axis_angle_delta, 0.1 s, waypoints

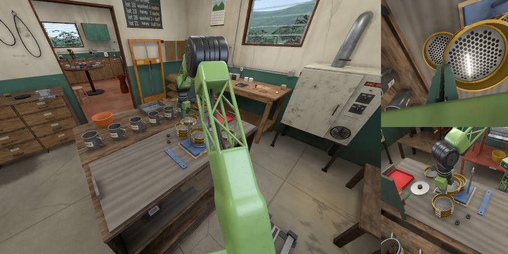R 940 72 174, 0 0 -100, -86 -51 0, 4. Base. Head -10 33. Camera 28 179 681, 83 -15 -54, -18 -98 0

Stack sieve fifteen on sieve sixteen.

position: 4.9 2.7 -3.7; rotation: 0.17 -0.30 -0.94 0.6; gripper: 0.0
base: 0.0 0.0 0.0
head: -0.4 -0.1
